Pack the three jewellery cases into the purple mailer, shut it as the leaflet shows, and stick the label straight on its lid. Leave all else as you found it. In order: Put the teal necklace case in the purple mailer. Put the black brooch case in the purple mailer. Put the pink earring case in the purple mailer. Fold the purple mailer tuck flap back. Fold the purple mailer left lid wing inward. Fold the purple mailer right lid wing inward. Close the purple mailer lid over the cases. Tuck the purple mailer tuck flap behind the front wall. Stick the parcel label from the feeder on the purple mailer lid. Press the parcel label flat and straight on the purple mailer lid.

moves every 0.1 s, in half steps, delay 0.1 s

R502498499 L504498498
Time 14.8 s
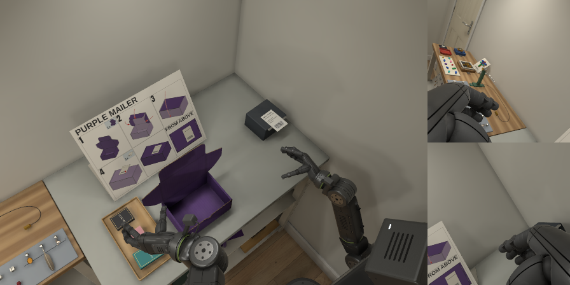C556 R564739392403521510507487599080t513490603i518589604m503590605r489590602l476588586e636792327 L463694325463541583590495543081t513510603i518411604m503410605r489410602l476412586e501674225

R502496499 L504494498
R502486499e500488500 L504486498e500488500
R504472498e502472499 L502472499e500472500
R504456498e502456499 L502454499e498456501
R504442500e499446503 L504440498e501444502
R503430501e491440510 L504428498e503438501
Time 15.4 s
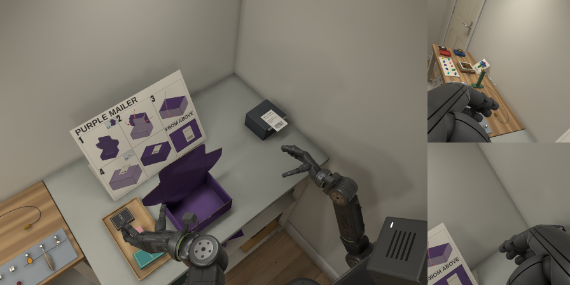C556 R564736392403521510507487599080t513490603i518589604m503590605r489590602l476588586e636789327 L463691325463541583590495543081t513510603i518411604m503410605r489410602l476412586e501671225

R503430501e492440508 L504428500e503436501
R502434499e495440504 L503432501e501438502
R504438498e498440501 L503438501e501440502
R504440498e500442500 L504440498e500442500
R504440498e500442500 L504440498e500442500
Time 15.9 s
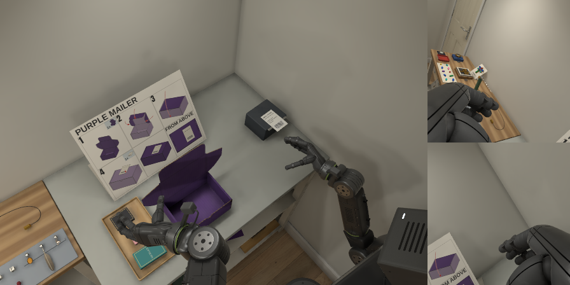C556 R564723392403521510507487599080t513490603i518589604m503590605r489590602l476588586e635778328 L463678326463541583590495543081t513510603i518411604m503410605r489410602l476412586e501659225

R502440499e500442500 L504440498e500442500
R502442499e500442500 L504440498e500442500
R502442499e502442499 L504442498e500442500
R502442499e501442497 L504442498e500442500
R504442498e502440499 L504440498e498440501
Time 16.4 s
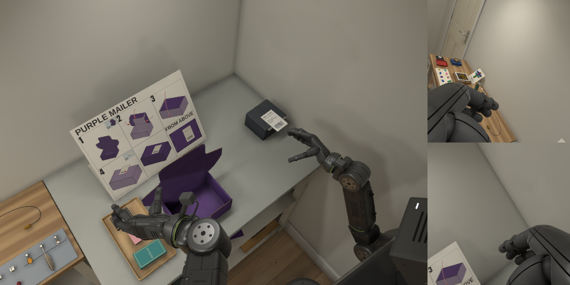C556 R564712392403521510507487599080t513490603i518589604m503590605r489590602l476588586e635766328 L463667325463541583590495543081t513510603i518411604m503410605r489410602l476412586e501648225

R504442498e501440497 L504440498e498440501
R504444498e503442497 L502442499e498442501
R504450500e508444492 L502450499e496444502
R503464501e508456492 L503464501e496458502
L504478500
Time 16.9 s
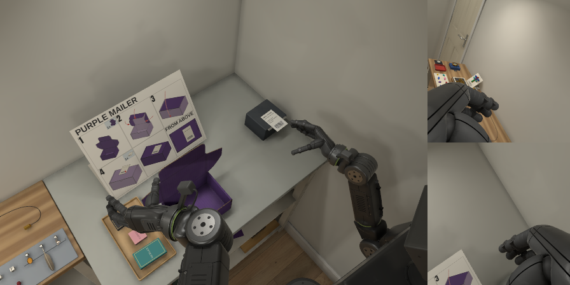C556 R564701392403521510507487599080t513490603i518589604m503590605r489590602l476588586e635755328 L463656325463541583590495543081t513510603i518411604m503410605r489410602l476412586e501636225

hold
hold
L504496498
hold
hold
hold
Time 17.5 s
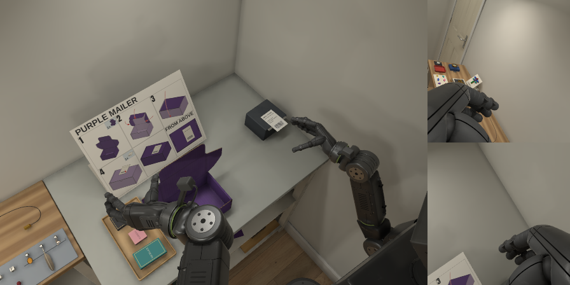C556 R564699392403521510507487599080t513490603i518589604m503590605r489590602l476588586e636752327 L463654325463541583590495543081t513510603i518411604m503410605r489410602l476412586e501633225

R504498498 B498505499
B495515498
B490529497
B486542496
B482552494
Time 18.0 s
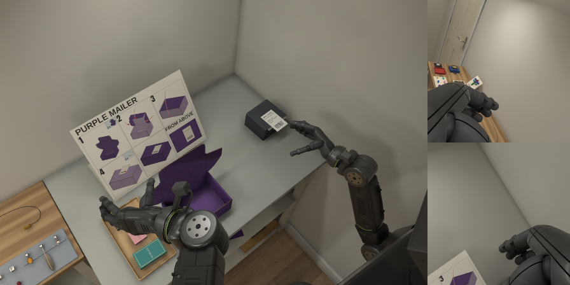C556 R561699387403521511508487599080t513490603i518589604m503590605r489590602l476588586e633752322 L460653321463542583591496542081t513510603i518411604m503410605r489410602l476412586e497633221

B481557493
B480557493
B482554494
B484547495
B488536496
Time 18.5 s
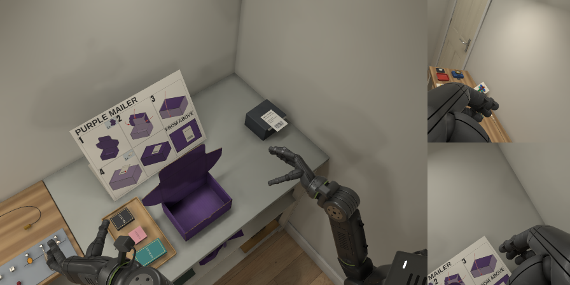C556 R543698363403521513510486599080t513490603i518589604m503590605r489590602l476588586e615752299 L440654300465541584591495540081t513510603i518411604m503410605r489410602l476412586e477633201

B492522497
hold
hold
hold
hold
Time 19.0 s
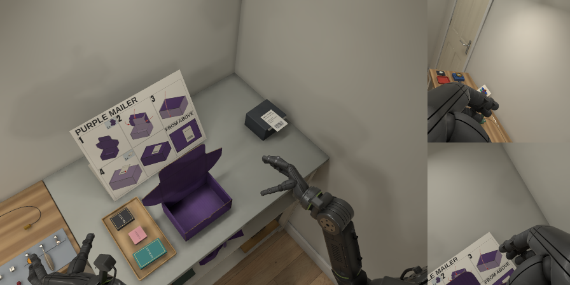C556 R540699358403521514511487598080t513490603i518589604m503590605r489590602l476588586e609752291 L436653295466541584592495539081t513510603i518411604m503410605r489410602l476412586e470632194

hold
hold
hold
hold
hold
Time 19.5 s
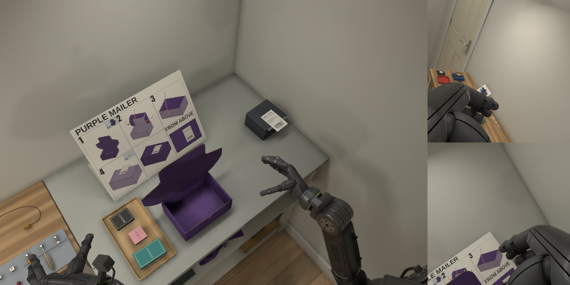C556 R539699358403521514511487598080t513490603i518589604m503590605r489590602l476588586e609752291 L435654295466541585592495539081t513510603i518411604m503410605r489410602l476412586e470633193

hold
Li501500500r500511501l500503502
Li502500500m501500500r500539494l501520506
Lm502500500r501552474l505547495
Lr502542458l506552471
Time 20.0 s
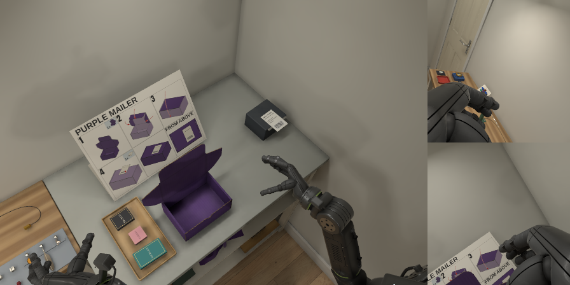C556 R539699358403521514511487598080t513490603i518589604m503590605r489590602l476588586e609752291 L436654295466541584592495539081t513510603i519411604m504410605r489435601l477424591e470633193

Lr502520460l504534461
Lr500504477
Lr501501492l500500486
Lr500500498
L504502498501500497500r500500499l500499498
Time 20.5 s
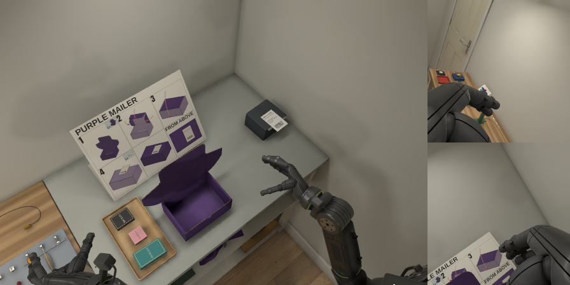C556 R539699358403521514511487598080t513490603i518589604m503590605r489590602l476588586e609752291 L436654295466541584592495539081t513511603i520411604m505411605r491466557l482468552e470633193

L505512502502502490500r500500499l500499499
L509528505507502475500e491510499
L513550510513504458500e489516500
L520570516520504438500e484524498
L531586524526504418500l501500500e478536498
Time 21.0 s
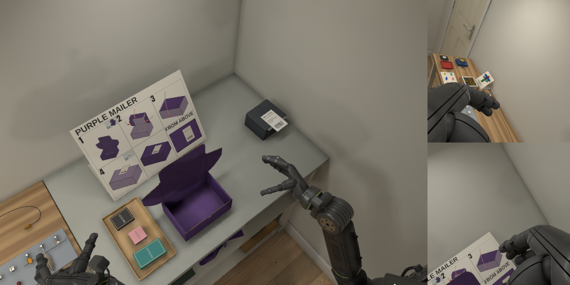C556 R539699358403521514511487598080t513490603i518589604m503590605r489590602l476588586e609751291 L437659296473542587591481538081t513511603i520411604m505411605r492466556l482467550e469635193

L546594528535502397500e471546499
L560596536542498377500e469554498
L571588540550490358500e465564499
L576572547556482343500e465572499
L573552550561470328500e464582502
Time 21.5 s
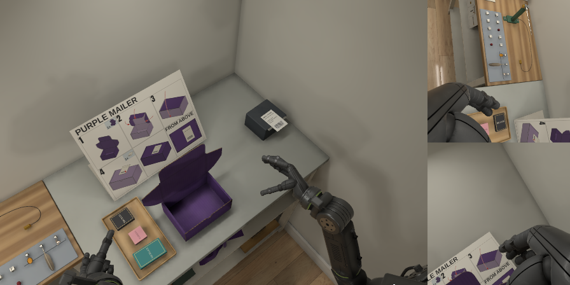C556 R539699358403521514511487598080t513490603i518589604m503590605r489590602l476588586e609752291 L447676303498526596550416524081t513511603i520411604m505411605r492466556l482467550e464643193

L558530552562458314500e466590501
L532512552561446304500e468598500
L497504549558434294500e470604506
L460512545551424288500e473612509
L426534535541416286500e479614513
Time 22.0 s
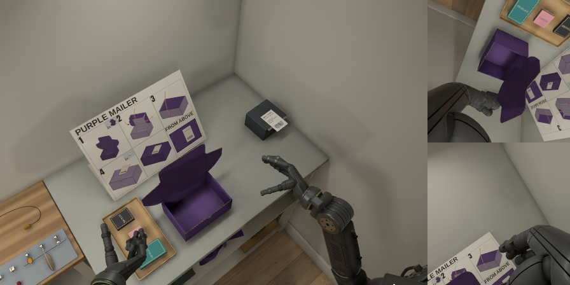C556 R539699358403521514511487598080t513490603i518589604m503590605r489590602l476588586e609752291 L453680313476495597433428479081t513511603i520411604m505411605r492466556l482467550e458659193

L403570523532410285500
Re498502501 L394610509520404288500
L402652497509404291500e497606514
L422684485497404300500e502598516
L458710476487410311500e507600517
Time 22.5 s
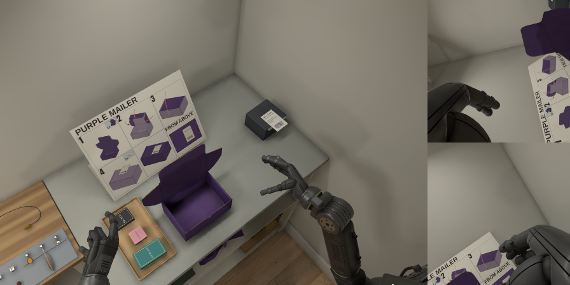C556 R539699358403521514511487599080t513490603i518589604m503590605r489590602l476588586e608752291 L434699316445545570447546429081t513511603i520411604m505411605r492466556l482467550e455680195

L497714477480424326500e513604521
L538692497483446349500e517612532
L571656525490468372500e524620542
L592618549498484395500e528616551
L598584559502496415500e529602555
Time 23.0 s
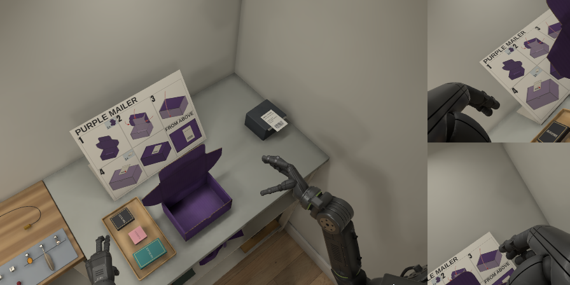C556 R539699358403521514511487598080t513490603i518589604m503590605r489590602l476588586e609752291 L437737315496587549539547421081t513511603i520411604m505411605r492466556l482467550e457700200

L593560557504502431500e527582554
L580540547504504446500e523562545
L559524534504504462500e518544534
L539512521e511526521
hold
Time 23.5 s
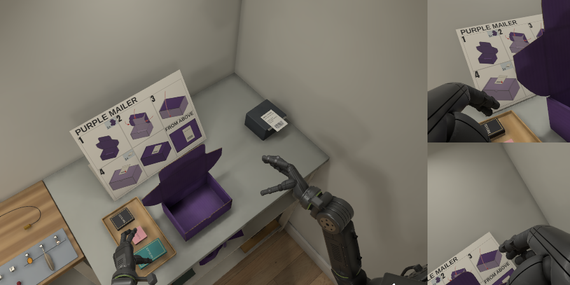C556 R539699358403521514511487598080t513490603i518589604m503590605r489590602l476588586e609752291 L453748325532580551555528421081t513511603i520411604m505411605r492466556l482467550e462716209

L510500504501500497500
L504498500
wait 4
L504496498
hold
hold
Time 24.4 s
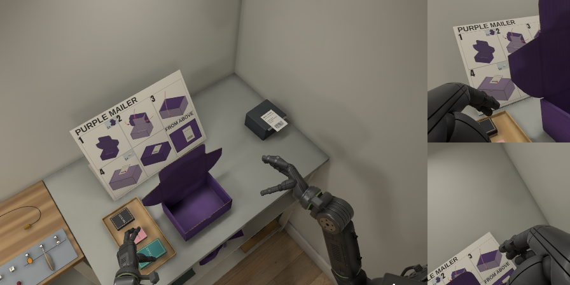C556 R539699358403521514511487598080t513490603i518589604m503590605r489590602l476588586e609752291 L455748326534579552555528421081t513511603i520411604m505411605r492466556l482467550e462718210

hold
R511510511504494490500e544496538 L504516500485500491500t500498501i500505501m500502500
R521524524510486476500e588488572 L503536501472500484500t500493501i500508501m500508500
R533540543514478462500e626472601 L502552504460500477500t500489501m500512500
R545550557519470451500e638456609 L502556506460500477500t500493501i500505500m500505500
R550554564520468444500e635440606 L503540503469500483500t500495500i500504500m500505500
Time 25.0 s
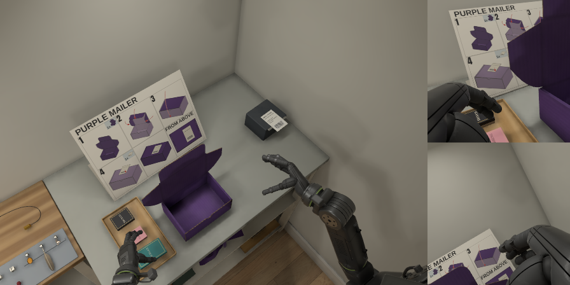C556 R541702360405530509504482598080t513490603i518589604m503590605r489590602l476588586e618750299 L455753326540581543557515419074t513504604i520418605m505417605r492466556l482467550e462718214

R551556565522466443500 L502522499t500493501i500505501m500504500r500500499l500500499
R550556564521466441500 Lt500499500i500502500m500502500r500500499
R549554562522466443500 Lt500494500i500504500m500503500
R545550555520470449500 Lt500502499i500499499m500499500r500500501
R537542547517476456500 Lr500500501l500500501
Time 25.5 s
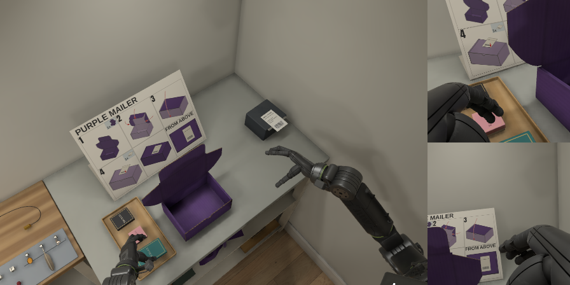C556 R550714373422562496473472592080t513490603i518589604m503590605r489590602l476588586e642738318 L455758326546583532557500418062t513497605i520424606m505423605r492466555l482467550e461718218

R526526531510484472500 Lm500499500
R515514515 Li500499500
hold
hold
hold
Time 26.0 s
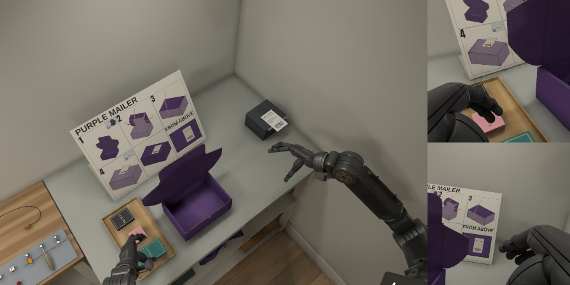C556 R555720379436577493458472586080t513490603i518589604m503590605r489590602l476588586e648730324 L455758326546583532557500418064t513499604i520422605m505422605r492466556l482467550e461718218

hold
hold
hold
R503496497
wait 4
L501518497
L501538497
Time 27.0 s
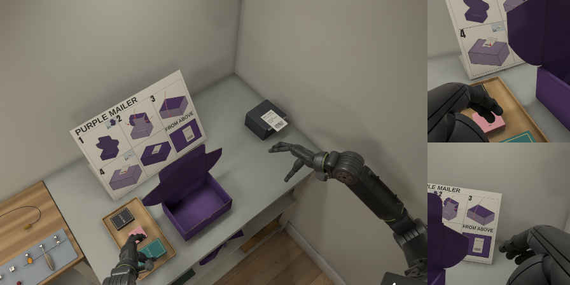C556 R555720379436577493458472586080t513490603i518589604m503590605r489590602l476588586e648730324 L455758326546583532557500418064t513499604i520422605m505422605r492466556l482467550e461718218

L501554497
L501556497
L502552499
L502546499
L502532499
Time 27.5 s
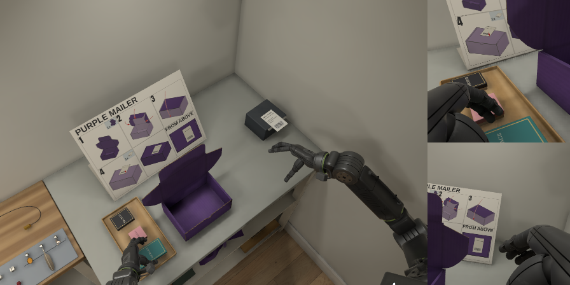C556 R555720379436577493458472586080t513490603i518589604m503590605r489590602l476588586e648730324 L455767326546583532557499418064t513499604i520422605m505422605r492466556l482467550e463721219

hold
hold
L501506497
hold
Lt500495500i500504500m500503500
